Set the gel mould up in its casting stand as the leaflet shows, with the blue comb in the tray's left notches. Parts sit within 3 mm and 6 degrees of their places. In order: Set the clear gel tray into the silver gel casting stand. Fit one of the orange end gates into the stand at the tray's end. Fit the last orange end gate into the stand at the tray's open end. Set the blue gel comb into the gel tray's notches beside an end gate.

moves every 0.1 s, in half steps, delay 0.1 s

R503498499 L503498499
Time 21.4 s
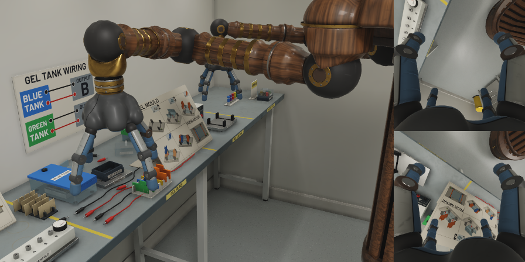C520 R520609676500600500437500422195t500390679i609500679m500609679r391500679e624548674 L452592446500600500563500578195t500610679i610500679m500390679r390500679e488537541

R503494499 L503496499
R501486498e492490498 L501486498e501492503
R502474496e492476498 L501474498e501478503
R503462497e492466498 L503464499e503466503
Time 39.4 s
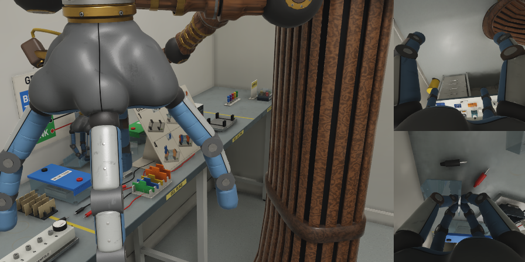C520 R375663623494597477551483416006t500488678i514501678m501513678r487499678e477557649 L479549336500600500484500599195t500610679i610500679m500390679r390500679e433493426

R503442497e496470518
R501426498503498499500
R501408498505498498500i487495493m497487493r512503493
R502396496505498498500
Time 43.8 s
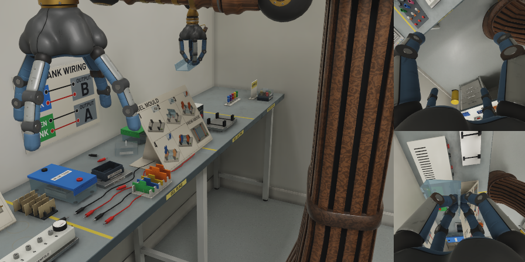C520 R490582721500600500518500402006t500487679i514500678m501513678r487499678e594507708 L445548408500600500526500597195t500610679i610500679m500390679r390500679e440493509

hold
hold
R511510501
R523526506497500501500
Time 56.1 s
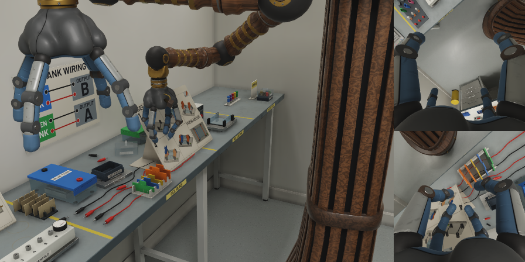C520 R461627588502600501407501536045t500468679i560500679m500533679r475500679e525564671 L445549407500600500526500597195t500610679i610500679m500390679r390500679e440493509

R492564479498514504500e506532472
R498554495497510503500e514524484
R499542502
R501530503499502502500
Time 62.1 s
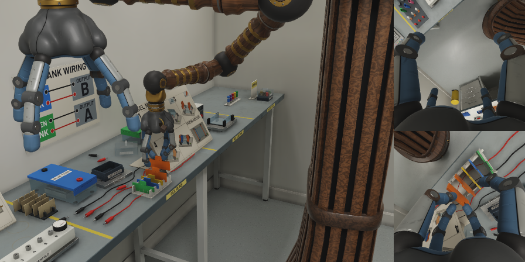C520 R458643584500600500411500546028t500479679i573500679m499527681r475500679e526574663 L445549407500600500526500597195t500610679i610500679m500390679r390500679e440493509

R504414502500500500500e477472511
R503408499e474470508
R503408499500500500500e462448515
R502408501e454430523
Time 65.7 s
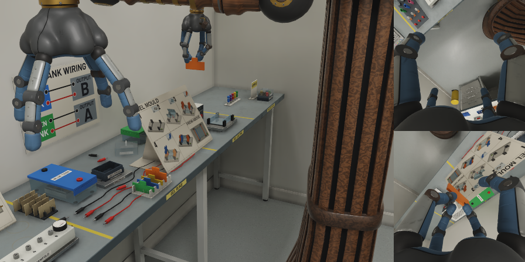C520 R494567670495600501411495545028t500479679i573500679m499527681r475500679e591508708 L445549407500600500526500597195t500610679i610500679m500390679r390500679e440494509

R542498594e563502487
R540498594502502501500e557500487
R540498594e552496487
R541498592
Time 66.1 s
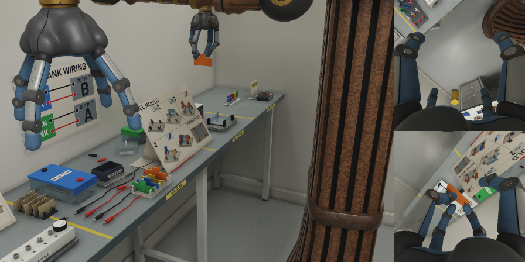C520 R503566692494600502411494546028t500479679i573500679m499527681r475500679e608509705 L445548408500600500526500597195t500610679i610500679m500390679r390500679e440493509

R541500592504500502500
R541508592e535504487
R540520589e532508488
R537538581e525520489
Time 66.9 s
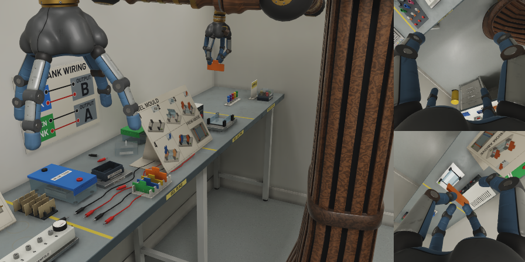C520 R518583729493600502411492545028t500479679i573500679m499527681r475500679e624516699 L445548408500600500526500597195t500610679i610500679m500390679r390500679e440493509

R504602506e496558489
R503602497e494558489
R501602494502502501500e492554488
R500602496e488556488
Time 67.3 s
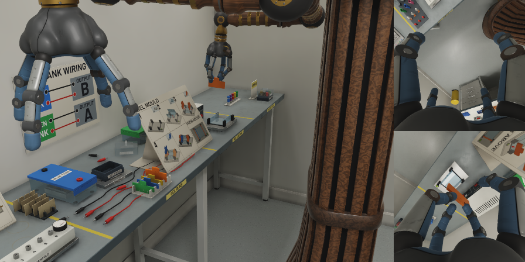C520 R519606731492600503411492546028t500479679i573500679m499527681r475500679e624528696 L445548407500600500526500597195t500610679i610500679m500390679r390500679e440494509

R500602496502500501500e488552488
R501592494e488548488
R500576496e488542488
R502560496502500501500e489532490
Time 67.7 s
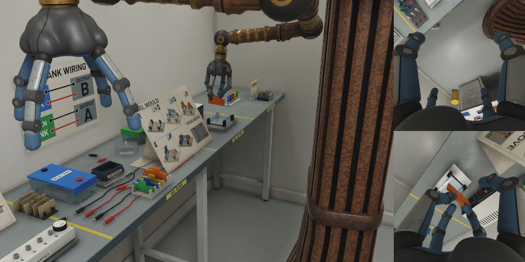C520 R519628731492600503412491546028t500479679i573500679m499527681r475500679e622540693 L445548408500600500526500597195t500610679i610500679m500390679r390500679e440494509

R500548496e490524493
R502534496e491518496
R502524496e493514497
R502514496e495508497
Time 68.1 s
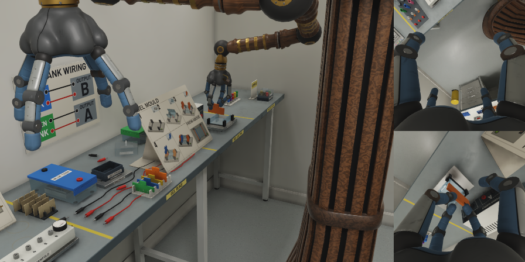C520 R519638731491600504412491546028t500479679i573500679m499527681r475500679e621546691 L445549407500600500526500597195t500610679i610500679m500390679r390500679e440493509

R501506498
R501502498
hold
hold
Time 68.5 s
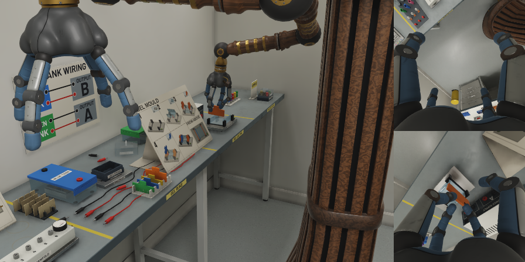C520 R519640731492600504412491546028t500479679i573500679m499527681r475500679e620547691 L445548408500600500526500597195t500610679i610500679m500390679r390500679e440493509

hold
hold
hold
R503496495
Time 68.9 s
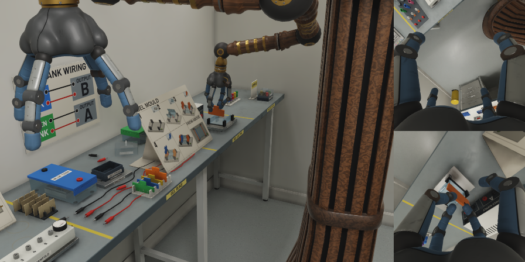C520 R519640731491600504412491546028t500479679i573500679m499527681r475500679e620547691 L445548407500600500526500597195t500610679i610500679m500390679r390500679e440493509

hold
R502496496
hold
hold
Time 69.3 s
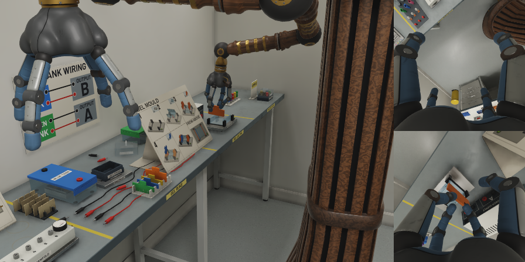C520 R519640730491600504412491546028t500479679i573500679m499527681r475500679e621547691 L445548407500600500526500597195t500610679i610500679m500390679r390500679e440493509

R503502495503498503500
R503506493504498506500
R503508493503498508500
R503508493504498506500
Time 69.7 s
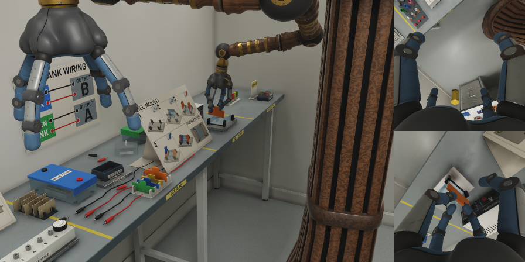C520 R519641730489599505411487545028t500479679i573500679m499527681r475500679e622548690 L445548408500600500526500597195t500610679i610500679m500390679r390500679e440493509

R504510495505498504500
R503512497
R501510498500496500500
R502504501500494500500
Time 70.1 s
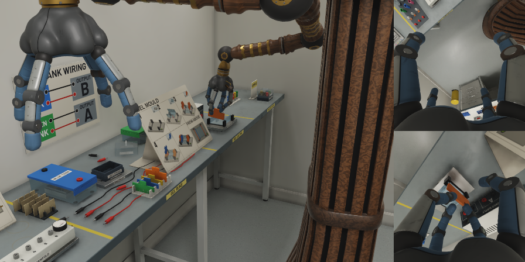C520 R520644729486599507411484543028t500479679i573500679m499527681r475500679e624550687 L445548407500600500526500597195t500610679i610500679m500390679r390500679e440493509

R503504499500496500500
R503506497
R503504497
R503502497499500497500
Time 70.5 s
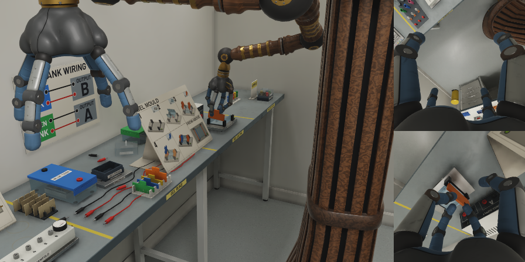C520 R520646730486599506410484541028t500479679i573500679m499527681r475500679e624551687 L445548408500600500526500597195t500610679i610500679m500390679r390500679e440493509

R503502497498502495500
R502500496496502494500
R501498498497502492500
R501498498497502492500
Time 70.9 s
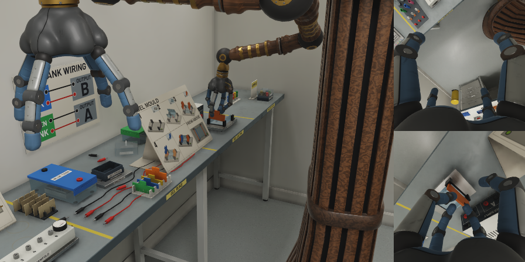C520 R520647730490599504410489542028t500479679i573500679m499527681r475500679e622550688 L445548407500600500526500597195t500610679i610500679m500390679r390500679e440493509

R501500498495502491500
R500500500495502491500
R500502500
R500504500
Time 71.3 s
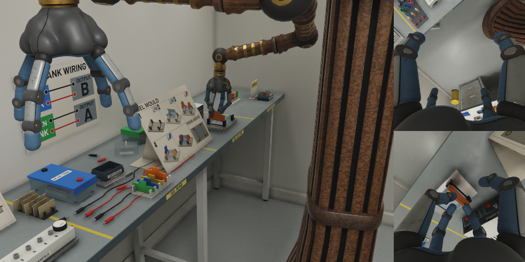C520 R520647730496600502410496543028t500479679i573500679m499527681r475500679e617549691 L445548407500600500526500597195t500610679i610500679m500390679r390500679e440493509

R501506498502500501500
R501510498
R499512497501500503500
R499512497e493504501
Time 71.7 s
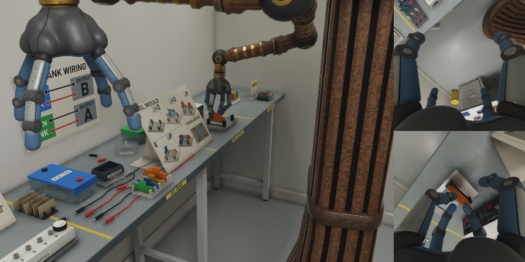C520 R520650730495600502410495543028t500479679i573500679m499527681r475500679e616550691 L445548407500600500526500597195t500610679i610500679m500390679r390500679e440493509

R501512498
R501510498
R501506498
hold
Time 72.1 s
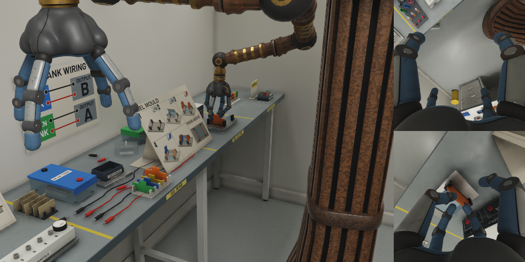C520 R519653730495600502410494543028t500479679i573500679m499527681r475500679e616551690 L445548408500600500526500597195t500610679i610500679m500390679r390500679e440493509

hold
Rt500496499m500503500
R502498496
Rm500503500
Rt500496499m500502500
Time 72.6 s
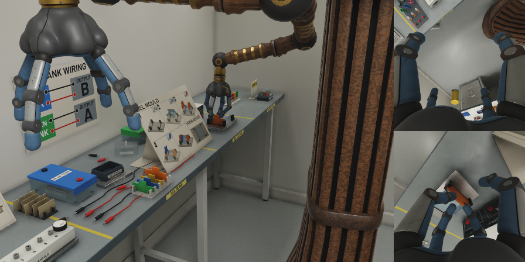C520 R519653730495600502410494543033t500476678i573500679m499529681r475500679e616552690 L445548407500600500526500597195t500610679i610500679m500390679r390500679e440493509

Rt500494501m500501500
Rt500494501m500501499
Rt500495502m501502500
Rm501503500
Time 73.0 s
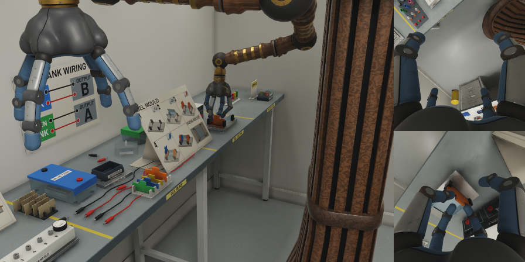C520 R519653730495600502410494543040t500470678i573500679m499530680r475500679e616552690 L445548408500600500526500597195t500610679i610500679m500390679r390500679e440493509

Rm501502499
hold
hold
R501482498
R501462498
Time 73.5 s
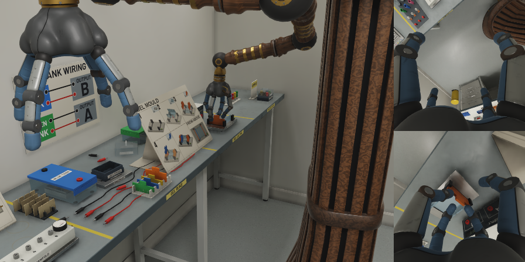C520 R519653730495600502410494543045t500468679i573500679m500532679r475500679e616552690 L445548408500600500526500597195t500610679i610500679m500390679r390500679e440493509

R502444496
R503430497e509466513
R501410498e509456518
R499398493e509452518
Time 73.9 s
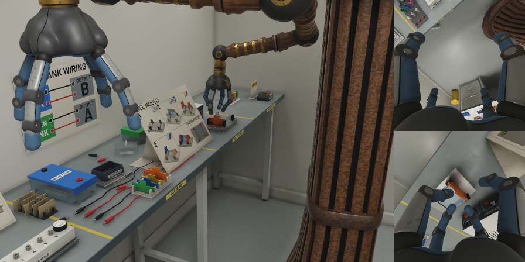C520 R519641730494600503410494543045t500468679i573500679m500533679r475500679e618546692 L445548408500600500526500597195t500610679i610500679m500390679r390500679e440493509

R495396482e505454518
R490400469e499456517
R481412451498502499500e492464516
R473424435e484474515
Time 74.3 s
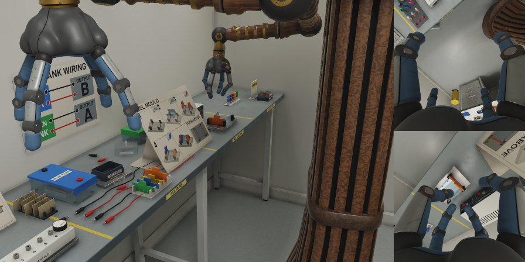C520 R518619727495600503410494544045t500468679i573500679m500533679r475500679e622536695 L445548408500600500526500597195t500610679i610500679m500390679r390500679e440494509

R467444419e479488512
R463462408e467494514
R461480403499500497500
R461490403
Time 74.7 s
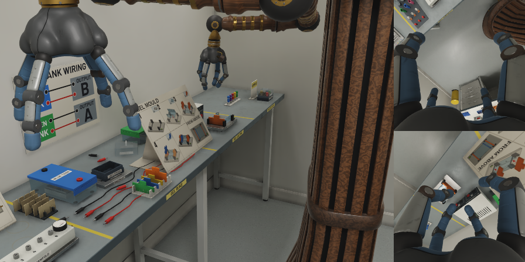C520 R511606710495600503411494544045t500468679i573500679m500533679r475500679e619532698 L445549407500600500526500597195t500610679i610500679m500390679r390500679e440494509

R460498400
R460498400e445520510
R462498401498500499500e438516511
R462498401e431516510
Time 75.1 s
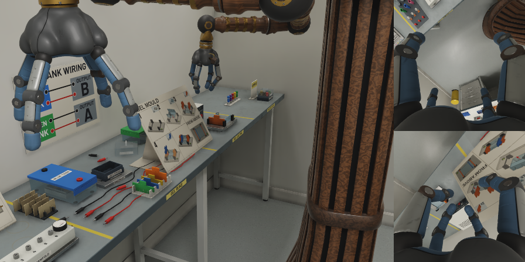C520 R502606689496600503411495545045t500468679i573500679m500533679r475500679e608536700 L445548408500600500526500597195t500610679i610500679m500390679r390500679e440494509

R460498400498500499500e426520508
R460498400e421522505
R460498400498500499500e416524501
R462500401e411524496
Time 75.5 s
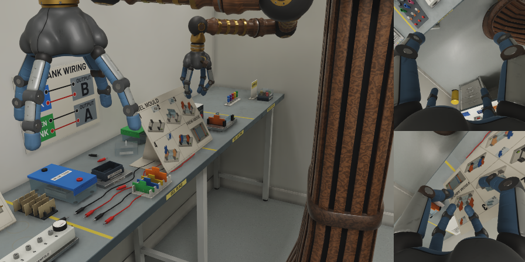C520 R493605667497600502411496545045t500468679i573500679m500533679r475500679e593539701 L445549407500600500526500597195t500610679i610500679m500390679r390500679e440493509

R462500401e409524493
R461498403498500499500e404524489
R461496403e400522482
R462498401e398520477
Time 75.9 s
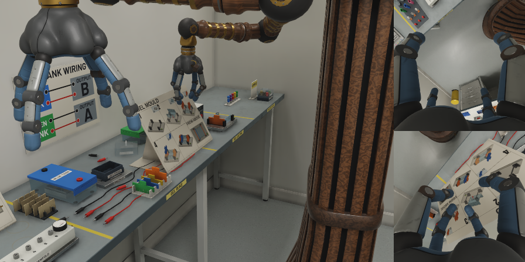C520 R484606645498600501411497545045t500468679i573500679m500533679r475500679e573545700 L445549407500600500526500597195t500610679i610500679m500390679r390500679e440493509

R462500401e397514474
R461500403498500499500e390484480
R461498403e388478475
R461498403e397498461
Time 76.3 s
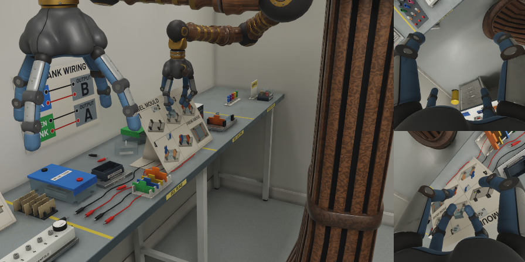C520 R475606623499600501411498545045t500468679i573500679m500533679r475500679e550545695 L445549407500600500526500597195t500610679i610500679m500390679r390500679e440494509

R461498403e405514449
R463502404e410516443
R465512404e414518438
R465524409498502499500e422520435
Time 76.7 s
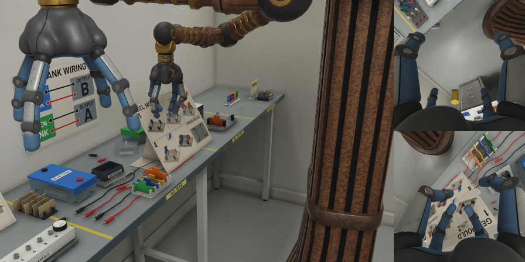C520 R465606602499600501411499545045t500468679i573500679m500533679r475500679e527547685 L445549407500600500526500597195t500610679i610500679m500390679r390500679e440493509

R468542417e438526438
R472560427e456532442
R480578444e476538452
R486590465e493540464
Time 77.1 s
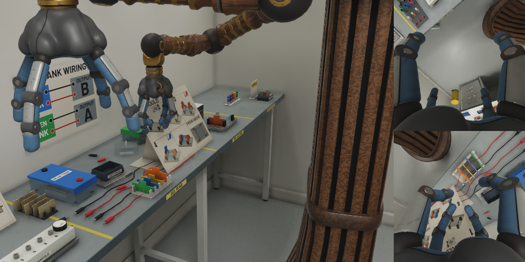C520 R458615583501600501411500546045t500468679i573500679m500533679r475500679e513552670 L445549407500600500526500597195t500610679i610500679m500390679r390500679e440493509

R495588482e506538477
R501576494e513532486
R502562501e513524491
R503550503
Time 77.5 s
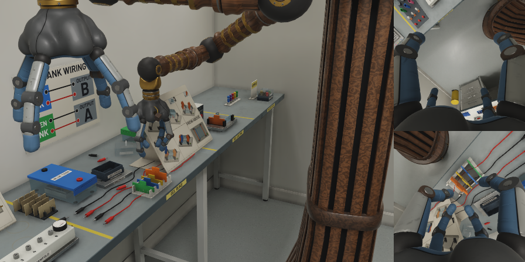C520 R455634577500600501411500546045t500468679i573500679m500533679r475500679e512560664 L445549407500600500526500597195t500610679i610500679m500390679r390500679e440493509

R501534503e514524493
R502524501e515526491
R504514502e510518493
R504508502
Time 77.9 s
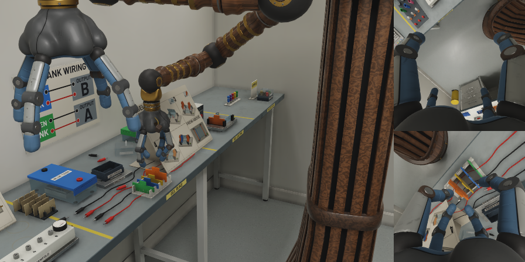C520 R455643577500600500411500546045t500468679i573500679m500533679r475500679e515565662 L445549407500600500526500597195t500610679i610500679m500390679r390500679e440493509

hold
R502500501
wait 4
R503498503
R502500505
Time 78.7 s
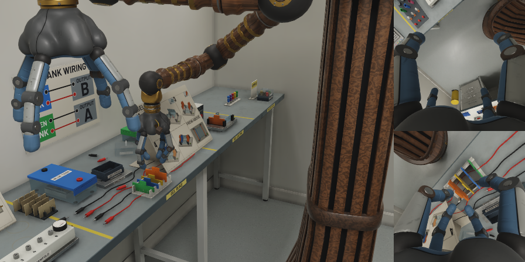C520 R455644577500600500411499546045t500468679i573500679m500533679r475500679e516566662 L445549407500600500526500597195t500610679i610500679m500390679r390500679e440493509

R503500503
hold
hold
R504504502
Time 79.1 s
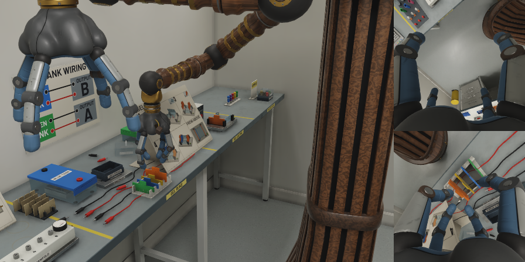C520 R455644577500600500411499546045t500468679i573500679m500533679r475500679e516566662 L445549407500600500526500597195t500610679i610500679m500390679r390500679e440493509

R504512502
R502528501
R502540501
R503532499
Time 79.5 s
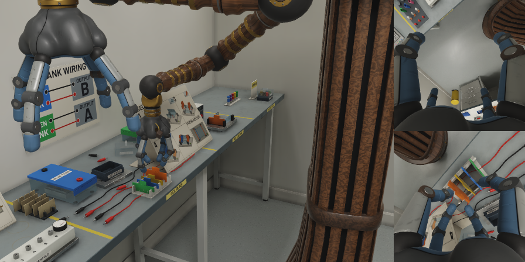C520 R455649578500600500411500546045t500468679i573500679m500533679r475500679e517568661 L445549407500600500526500597195t500610679i610500679m500390679r390500679e440493509

R504518502
R504508502
R502504501
R502502501
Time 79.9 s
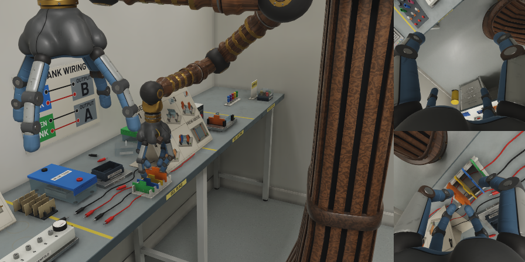C520 R455653578500600500411500546045t500468679i573500679m500533679r475500679e518570660 L445549407500600500526500597195t500610679i610500679m500390679r390500679e440493509

R502502501
Re494494499
hold
hold
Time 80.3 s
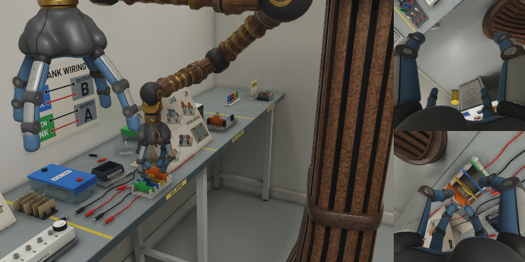C520 R455654578499600500411499546045t500468679i573500679m500533679r475500679e518570660 L445549407500600500526500597195t500610679i610500679m500390679r390500679e440493509

hold
Rt500504501m500497500
hold
hold
Rt500506499m500497500
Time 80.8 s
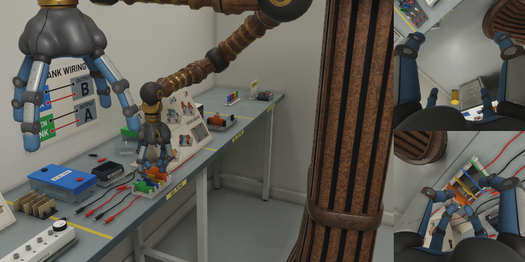C520 R455654578500600500411499546040t500471680i573500679m500530679r475500679e518569660 L445549407500600500526500597195t500610679i610500679m500390679r390500679e440493509

Rt500506499m500497500
Rt500505499m500497500
Rm500497500
Rm500497500
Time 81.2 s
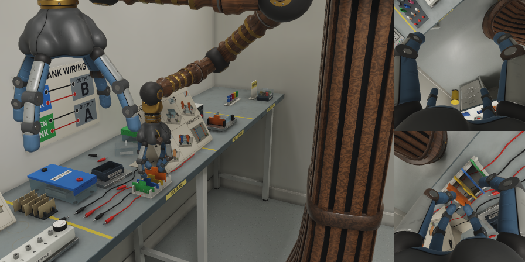C520 R455654578500600500411499546031t500477679i573500679m500527679r475500679e518569660 L445549407500600500526500597195t500610679i610500679m500390679r390500679e440493509

hold
Rt500502499m499497500
Rt500503499
Rm499497500
Rt500504498m500496499
R504492502m500495498
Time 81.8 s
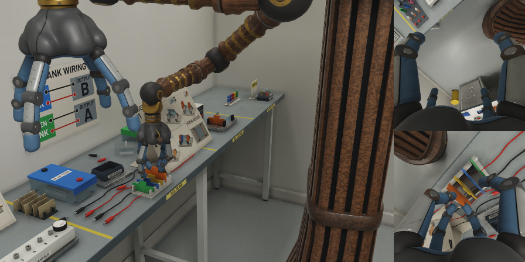C520 R455654577500600500411499546029t500477679i573500679m500526680r475500679e518569660 L445549407500600500526500597195t500610679i610500679m500390679r390500679e440493509

R504484502m501494497
R502474501
R503464499
R503452499
